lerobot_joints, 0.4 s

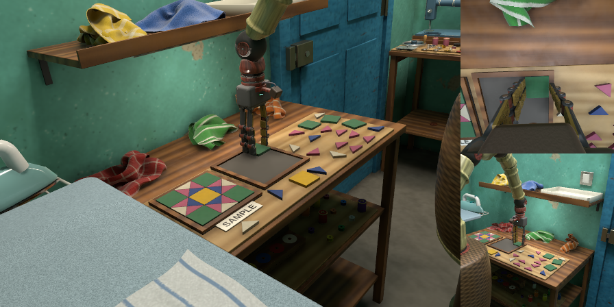R joints -18 41 28 77 0 34 11, 643 201 800, 0 0 -100, 13 -99 0, 55. Torso joints 261. Camera -150 893 1273, 72 -54 -43, -63 -77 -9
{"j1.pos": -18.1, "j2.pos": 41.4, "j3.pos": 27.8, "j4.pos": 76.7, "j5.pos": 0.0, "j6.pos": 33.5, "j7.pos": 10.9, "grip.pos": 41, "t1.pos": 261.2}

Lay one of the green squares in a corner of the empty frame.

{"j1.pos": -18.2, "j2.pos": 41.5, "j3.pos": 27.7, "j4.pos": 76.6, "j5.pos": -0.1, "j6.pos": 33.7, "j7.pos": 11.0, "grip.pos": 53, "t1.pos": 261.2}
